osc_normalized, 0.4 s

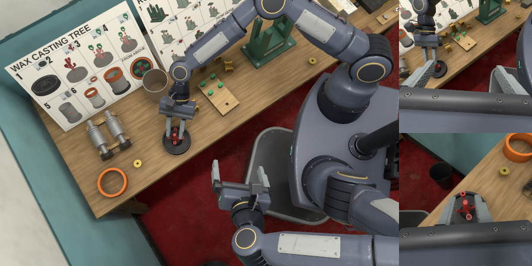R 568 112 894, -5 72 -69, 100 7 1, 32. L 348 208 1103, 25 -76 -60, -97 -16 -20, 110. Base. Camera 399 347 1873, 9 -25 -96, -96 -27 -2

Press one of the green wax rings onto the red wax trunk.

[-0.054, -0.127, 0.240, -0.056, 0.017, -0.093, 0.49, 0.000, 0.000, 0.000, 0.000, 0.000, 0.000, -1.00, 0.000, 0.000, 0.000]
